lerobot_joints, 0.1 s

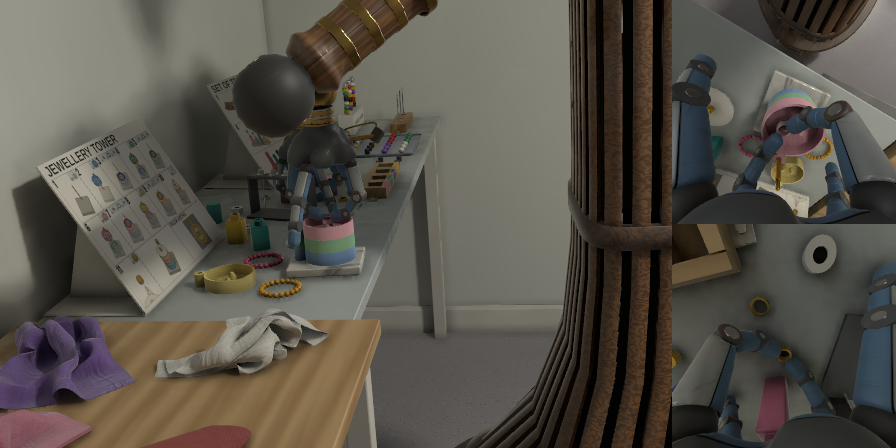R joints 72 76 -122 107 65 -64 15, 536 -410 3, 0 0 -100, 87 49 0, 15, tips 0 -19 163, 139 0 163, 0 16 162, -138 0 165. L joints 35 61 -110 124 56 -91 72, 434 16 87, 0 0 -100, -93 36 0, 14, tips 0 18 163, 121 0 175, 0 -16 162, -121 0 175. Torso joints 414. Base. Camera 173 1620 566, 14 -95 -29, -99 -12 -9
{"right_j1.pos": 72.2, "right_j2.pos": 75.9, "right_j3.pos": -122.5, "right_j4.pos": 106.7, "right_j5.pos": 64.8, "right_j6.pos": -64.3, "right_j7.pos": 14.9, "right_grip.pos": 8, "right_thumb_x.pos": 0.0, "right_thumb_y.pos": -18.9, "right_thumb_z.pos": 162.5, "right_index_x.pos": 139.4, "right_index_y.pos": 0.1, "right_index_z.pos": 163.5, "right_middle_x.pos": 0.3, "right_middle_y.pos": 16.1, "right_middle_z.pos": 162.0, "right_ring_x.pos": -137.8, "right_ring_y.pos": 0.0, "right_ring_z.pos": 164.7, "left_j1.pos": 35.2, "left_j2.pos": 61.4, "left_j3.pos": -109.6, "left_j4.pos": 123.8, "left_j5.pos": 55.6, "left_j6.pos": -91.2, "left_j7.pos": 72.4, "left_grip.pos": 7, "left_thumb_x.pos": 0.0, "left_thumb_y.pos": 17.8, "left_thumb_z.pos": 163.2, "left_index_x.pos": 121.2, "left_index_y.pos": -0.2, "left_index_z.pos": 174.6, "left_middle_x.pos": 0.0, "left_middle_y.pos": -16.1, "left_middle_z.pos": 162.0, "left_ring_x.pos": -121.0, "left_ring_y.pos": -0.1, "left_ring_z.pos": 174.8, "t1.pos": 413.7, "forward.pos": 0.0, "left.pos": 0.0, "turn_left.pos": 0.0}

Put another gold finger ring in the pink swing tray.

{"right_j1.pos": 72.2, "right_j2.pos": 76.0, "right_j3.pos": -122.5, "right_j4.pos": 106.8, "right_j5.pos": 64.8, "right_j6.pos": -64.4, "right_j7.pos": 14.9, "right_grip.pos": 0, "right_thumb_x.pos": 0.0, "right_thumb_y.pos": -16.7, "right_thumb_z.pos": 161.2, "right_index_x.pos": 133.7, "right_index_y.pos": 0.1, "right_index_z.pos": 167.6, "right_middle_x.pos": 0.3, "right_middle_y.pos": 12.3, "right_middle_z.pos": 159.7, "right_ring_x.pos": -134.1, "right_ring_y.pos": 0.0, "right_ring_z.pos": 167.4, "left_j1.pos": 35.4, "left_j2.pos": 61.2, "left_j3.pos": -109.5, "left_j4.pos": 123.8, "left_j5.pos": 55.5, "left_j6.pos": -91.5, "left_j7.pos": 73.1, "left_grip.pos": 8, "left_thumb_x.pos": 0.0, "left_thumb_y.pos": 19.3, "left_thumb_z.pos": 163.2, "left_index_x.pos": 121.3, "left_index_y.pos": -0.2, "left_index_z.pos": 174.6, "left_middle_x.pos": 0.0, "left_middle_y.pos": -17.0, "left_middle_z.pos": 162.0, "left_ring_x.pos": -120.9, "left_ring_y.pos": -0.1, "left_ring_z.pos": 174.9, "t1.pos": 413.7, "forward.pos": 0.1, "left.pos": 0.0, "turn_left.pos": 0.0}
